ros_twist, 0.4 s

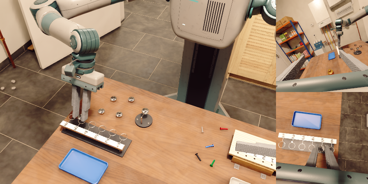R 625 -224 72, 34 1 -94, 3 -100 0, 24. L 675 285 241, 24 -97 -7, -93 -21 -30, 128. Camera 1054 235 785, -62 -34 -71, -48 88 -1

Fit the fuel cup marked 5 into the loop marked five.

right_twist: {linear: {x: 0.000, y: 0.000, z: -0.013}, angular: {x: 0.00, y: 0.00, z: 0.00}}
right_gripper: {position: 0.019}
left_twist: {linear: {x: 0.000, y: 0.000, z: 0.000}, angular: {x: 0.00, y: 0.00, z: 0.00}}
left_gripper: {position: 0.128}
